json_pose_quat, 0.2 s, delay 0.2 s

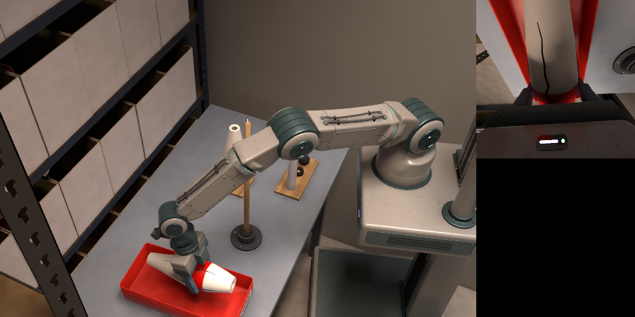R 575 334 124, -26 5 -97, -23 -97 1, 78. Base. Camera 356 1067 1325, 11 -70 -71, -99 -15 -1
{"arm": {"position": [0.575, 0.334, 0.124], "rotation": [0.012, -0.985, 0.114, 0.131], "gripper": 0.078}, "base": [0.000, 0.000, 0.000]}

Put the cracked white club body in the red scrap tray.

{"arm": {"position": [0.574, 0.334, 0.125], "rotation": [0.013, -0.985, 0.114, 0.130], "gripper": 0.068}, "base": [0.007, 0.000, -0.002]}
